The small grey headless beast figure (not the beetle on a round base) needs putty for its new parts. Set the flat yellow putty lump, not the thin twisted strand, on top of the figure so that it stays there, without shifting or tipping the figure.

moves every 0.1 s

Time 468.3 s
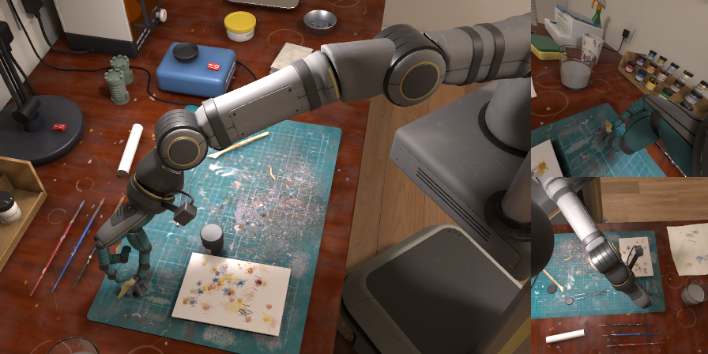C550 R451666344508594467402501479010t512524605i513555605m505536563e547613392

hold
hold
hold
Rt501497500i500503500
R502499501t501493500i500507500
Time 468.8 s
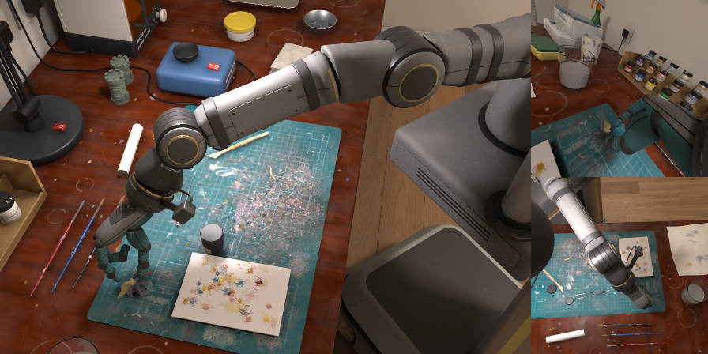C550 R451666345508594467402501479012t513522605i513556605m505536563e547613392

R502499501500499500500
R502500501500499499500t500496500
R502502501500498499500
R502504501501498498500
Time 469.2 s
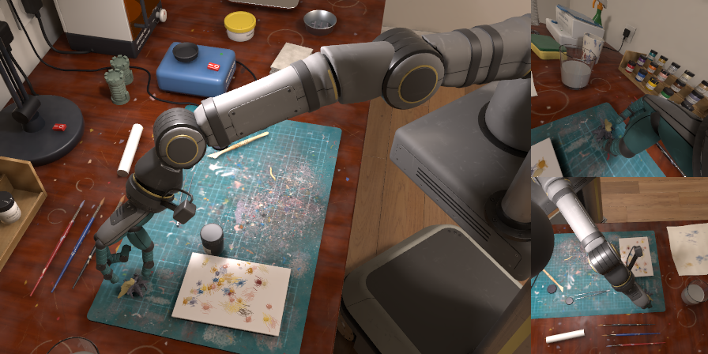C550 R451667345510594467402502478019t513517605i513562605m505536563e546614392

R502505501
R502506501
R502505501
R501504501
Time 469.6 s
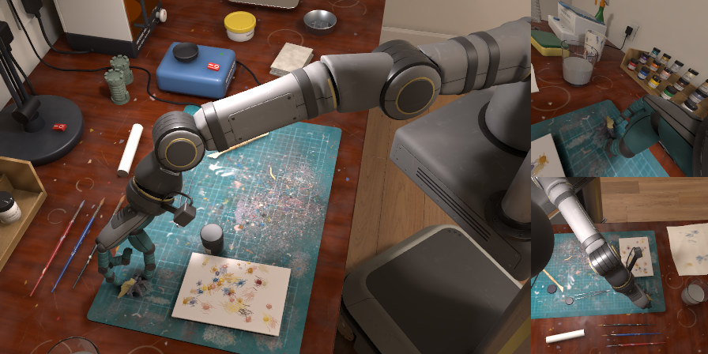C550 R452669345511594468403503477019t513517605i513562605m505536563e546618392

hold
hold
hold
hold
Rt500506500i500495500
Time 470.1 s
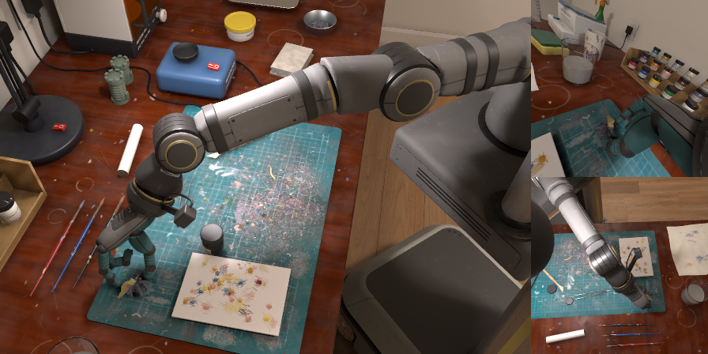C550 R451669345511594468403503477019t513517605i513562605m505536563e546619392

hold
R501498501t500506500
Rt500505500i500495500
Rt500501500i500499500
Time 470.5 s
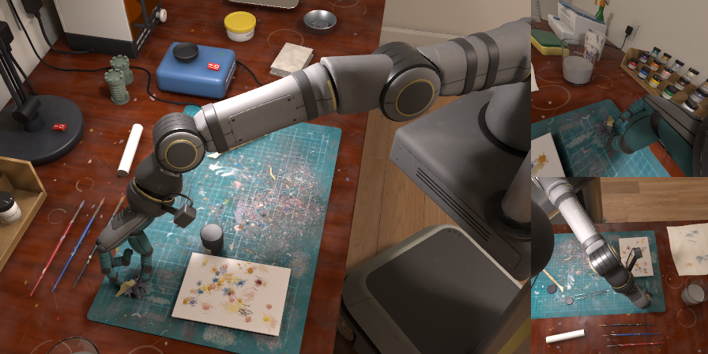C550 R451669345511594468403503477010t513524605i513556605m505536562e546619392

Rt500502499i500497499m500500498
Rt500503499i500497499
Rm500500498
Rm500500498
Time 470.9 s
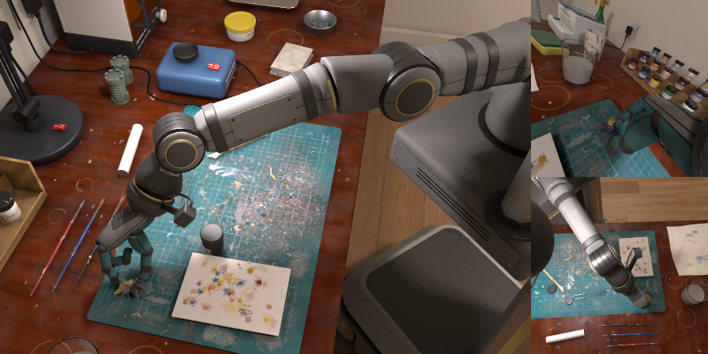C550 R451669345511594468403503477009t513525604i513555605m506536560e546619392

hold
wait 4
R502499502499501500500
R503499502499502500500
R504499502500503500500
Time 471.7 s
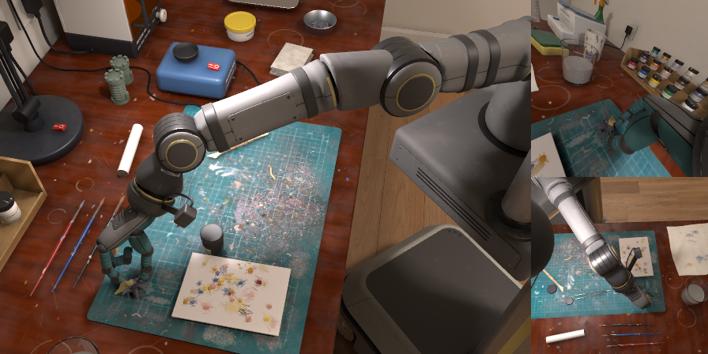C550 R452669345511594467403503478009t513525604i513555605m506536559e546616392

R505499502500504500500
R505499502500504500500
R506499502500505500500
R506499503500505500500
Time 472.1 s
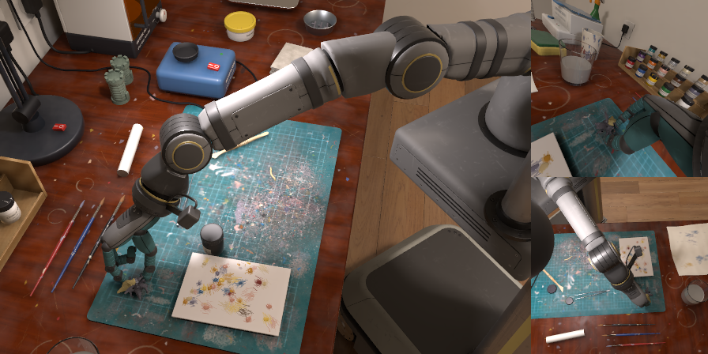C550 R453669345509594467402503482009t513525604i513555605m506536559e547609393

R506499502500505500500
R505499503500505500500
R505500503500505500500
R504500503500505500500
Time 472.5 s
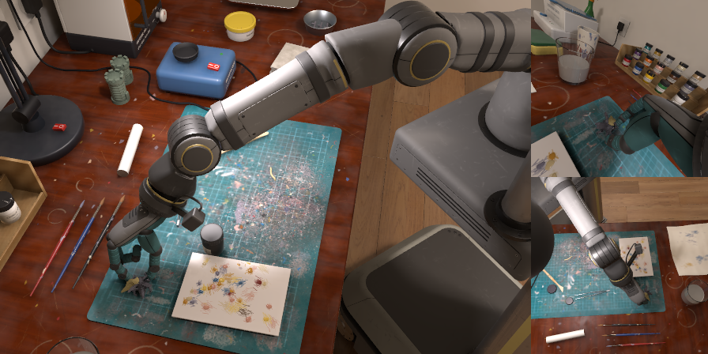C550 R454669346507594466401503488009t513525604i513555605m506536559e548604393

R504499502
R503499501500502500500
hold
hold
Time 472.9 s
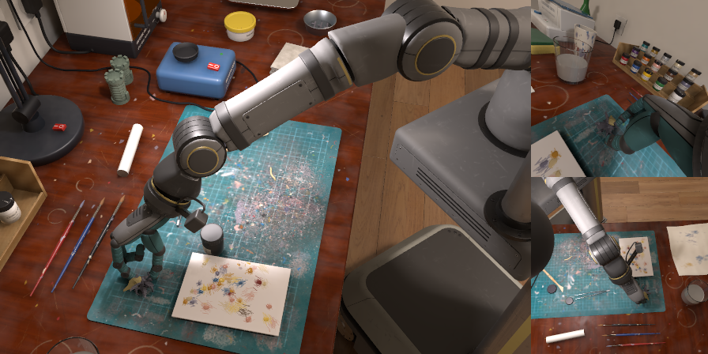C550 R455669346506594466400503491009t513525604i513555605m506536559e549601392

hold
hold
Rt500501500i500499500
Rt500499500i500501500
Rt500498500i500502500
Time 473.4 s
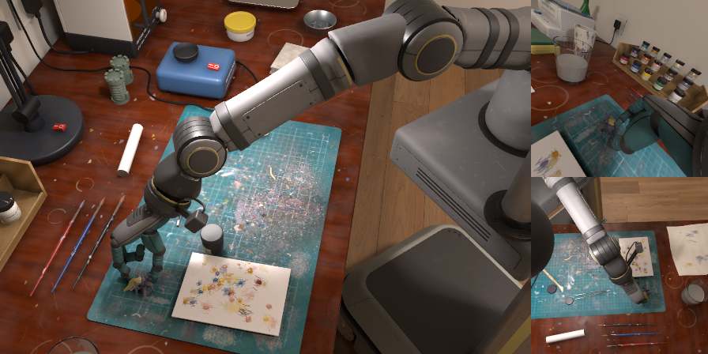C550 R455669346506594466400503491010t513524604i513556605m506536559e549601392

Rt500498500i500502500
Rt500498500i500502500
Rt500497500m500500501
Ri500501500m500500502
Rt500498500i500501500
Rm500500502
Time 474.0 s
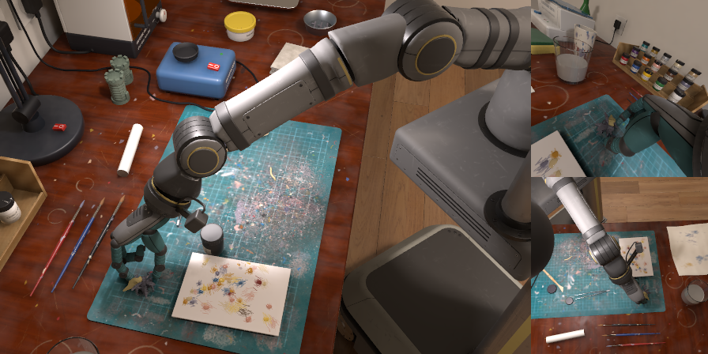C550 R455669346506594466400503491015t513520604i513559605m506536561e549601392

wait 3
R500499502
R500499503
R500499504
R500499503
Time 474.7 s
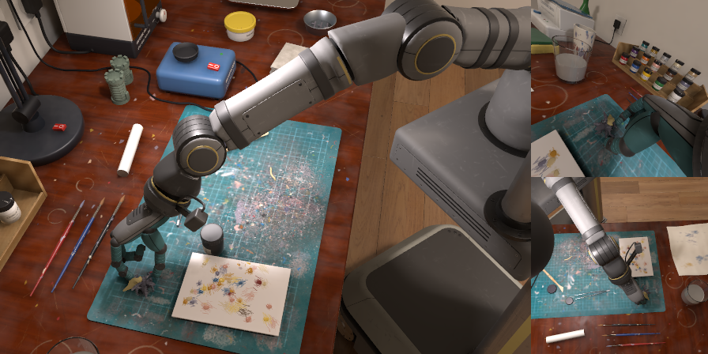C550 R455669347506594466400503491015t513520604i513559605m506536562e549601392

hold
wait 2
R499499501t500494500i500506500
Rt500492500i500507500
R498499501
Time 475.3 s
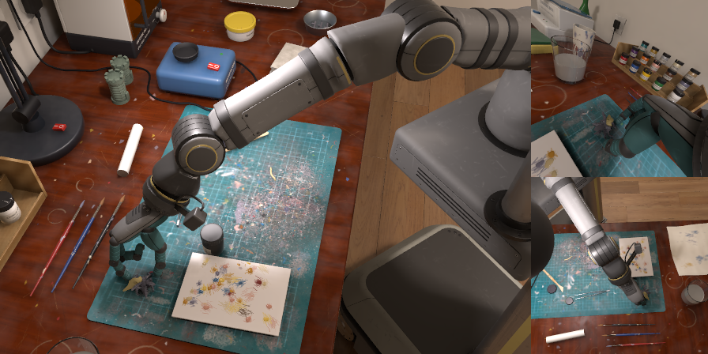C550 R455669347506594466400503491021t513516604i513563605m506536562e549602392

R497499500500499500500
R497499500500497500500
R497500499500496499500
R498499498500494499500
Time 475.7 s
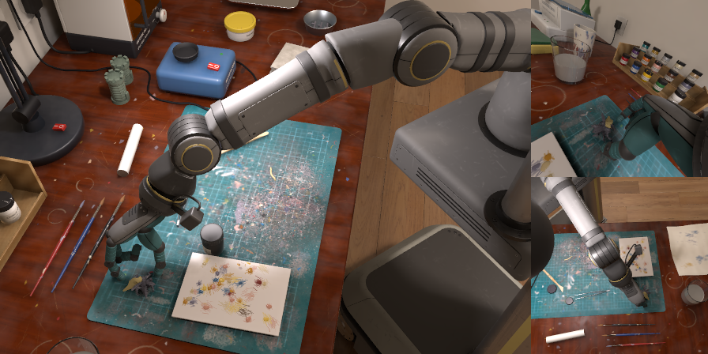C550 R454669347507594467401504489026t513512604i513566605m506536562e548604392

R499499498500492499500
R500499498500491499500
R501500498500491499500
R501500498500492500500
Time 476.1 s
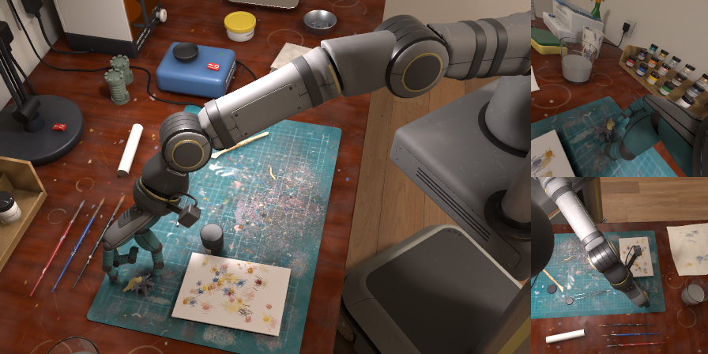C550 R453669346511594468402505480026t513512604i513566605m506536562e547610393

R501499498500494500500
hold
hold
hold
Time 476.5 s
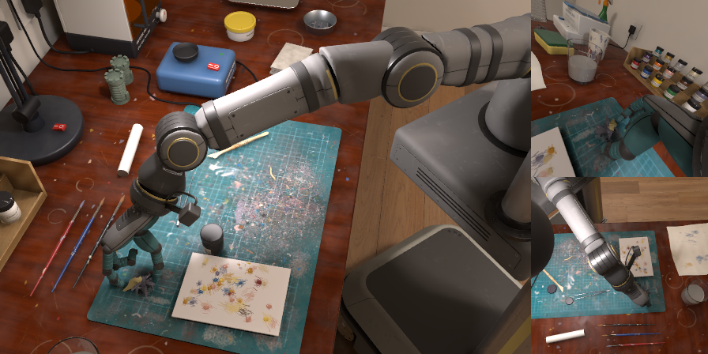C550 R453669345513594468403505475026t513512604i513566605m506536562e546614393

R501499501
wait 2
Rt500504500i500498500
Rt500506500i500495500
hold
Rt500504500i500496500
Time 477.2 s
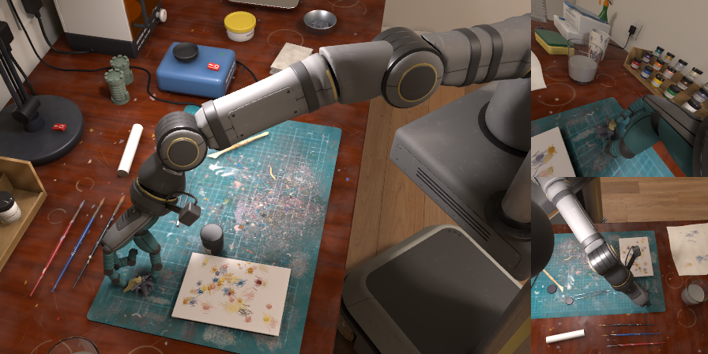C550 R454669345513594468403505475020t513517604i513562605m506536562e546614393

hold
Rt500501500
Rt500502500i500498500
Rm500500499
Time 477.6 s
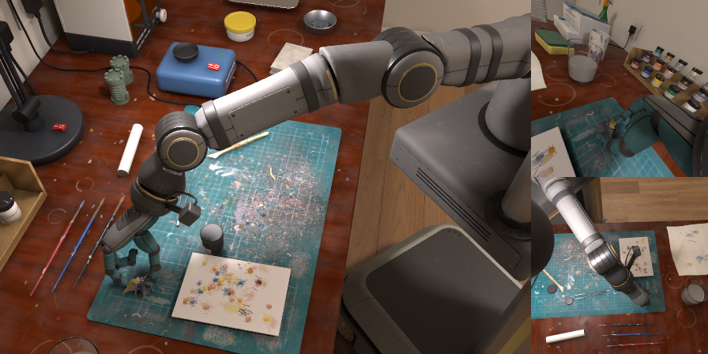C550 R454669345513594468403505475017t513519604i513560605m506536562e546614393

Ri500499500m500501500
Rt500499500
Rt500499500i500501500m500500501
R501499501499500501500
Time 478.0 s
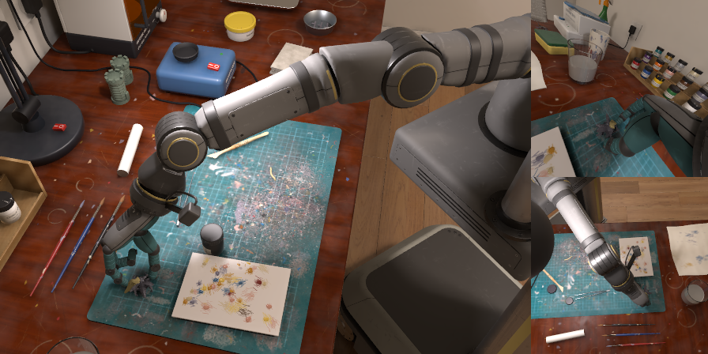C550 R454669345513594468403505475016t513519604i513559605m506537562e546614393

R501499501499501502500
R501498501499501503500
R502498501499501503500
R502498501499501503500
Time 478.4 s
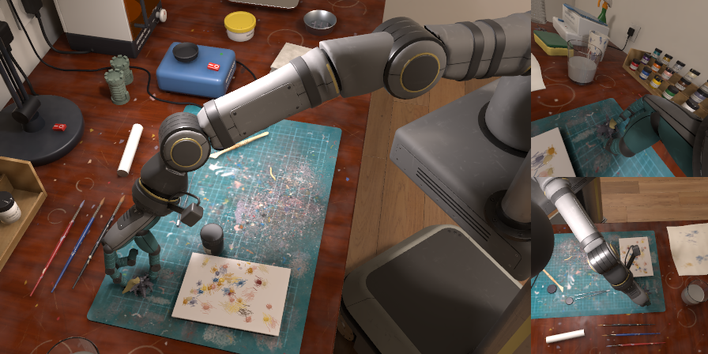C550 R454669345511594468403503476017t513519604i513560605m506536562e547610394

hold
R501499501500501502500
R501499501
hold
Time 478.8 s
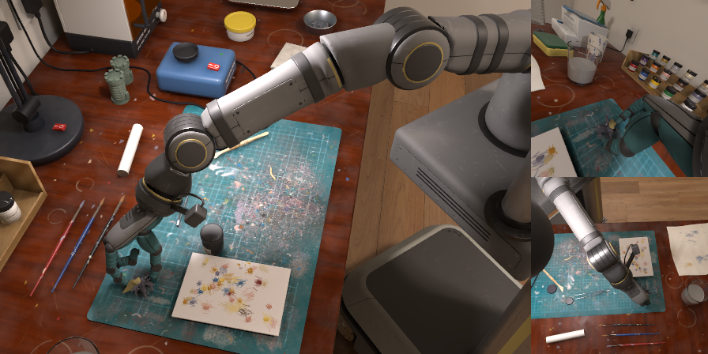C550 R454669345508594467403500477017t513519604i513560605m506536562e547607394

hold
R501499501
hold
Rt500503500i500498500
R501499501499500502500
